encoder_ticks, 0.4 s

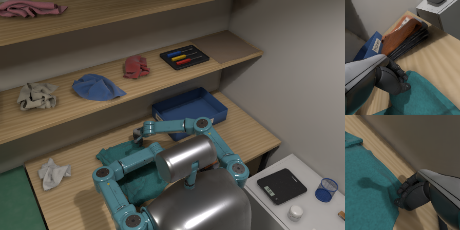R joints 105 14 -107 67 64 -56 66, 693 -79 16, 0 0 -100, 100 0 0, 12, tips 15 33 124, 21 60 125, 4 58 126. L joints 93 5 -90 93 70 -55 17, 446 -146 16, 0 0 -100, -27 96 0, 8, tips 15 -34 124, 21 -56 126, 4 -58 125. Torso joints 208. Base. Camera -444 472 1311, 63 -43 -65, -53 -84 4
3247,2212,834,2814,2779,1406,2798,12,15,33,124,21,60,125,4,58,126,3107,2099,1029,3107,2845,1427,2243,8,15,-34,124,21,-56,126,4,-58,125,208,0,0,2048

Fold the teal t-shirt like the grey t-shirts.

3247,2220,832,2833,2772,1404,2809,0,15,39,124,21,51,126,4,49,125,3106,2108,1026,3115,2846,1424,2243,0,15,-41,125,21,-47,125,4,-50,125,208,0,0,2048
